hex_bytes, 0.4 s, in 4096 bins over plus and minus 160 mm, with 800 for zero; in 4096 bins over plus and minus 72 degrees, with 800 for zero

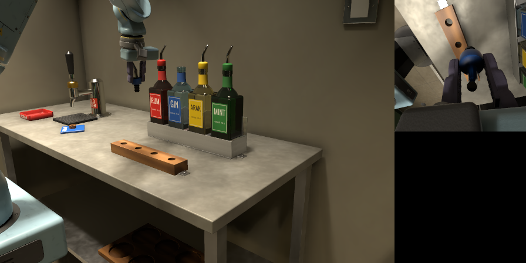R -192 115 961, -9 99 11, 77 0 63, 27. Base. Camera 343, 0 28 96, 100 1 0

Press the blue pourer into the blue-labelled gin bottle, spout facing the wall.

8499D862677A7F5BA8C2C800800800
